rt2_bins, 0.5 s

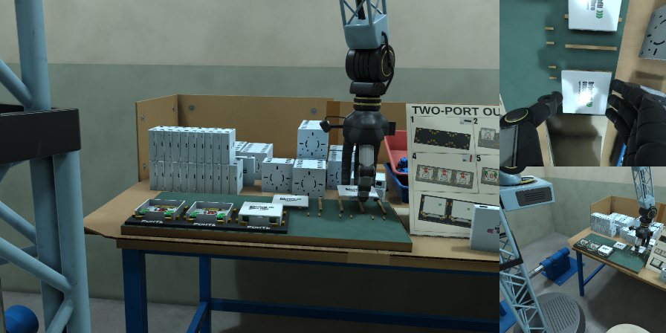R 754 -173 77, 1 1 -100, 93 36 1, 82, tips 0 -49 176, 30 57 178, 0 56 178, -30 57 178. Base. Camera -257 -421 339, 86 46 -21, 47 -88 1

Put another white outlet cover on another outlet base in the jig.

0 65 195 132 128 128 128 143 128 128 128 128 128 128 128 128 128 128 128 128 128 128 128
